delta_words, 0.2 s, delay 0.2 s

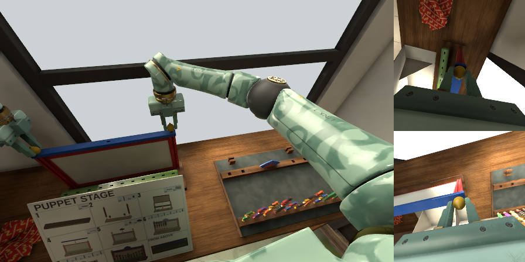R -99 379 423, 0 100 0, 98 0 22, 27. L -547 394 324, 1 100 0, -23 0 97, 27. Base. Camera 688, 0 69 72, 100 0 0

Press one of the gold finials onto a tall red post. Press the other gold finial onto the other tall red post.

R left 1 down 1 away 1 tipaway 0 close 27 L down 1 away 1 tipaway 0 close 27 B500500500
